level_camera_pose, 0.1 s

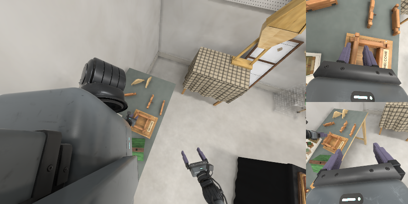R 237 710 -59, -17 58 80, 98 5 17, 94. L -167 926 220, 24 77 59, 92 1 -39, 38. Base. Camera 1043, 0 93 36, 100 0 0
R559677235483558580598505517094 L458731305524577559592501461038 B500500500

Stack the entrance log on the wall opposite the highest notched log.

L466728314524579557592501461038
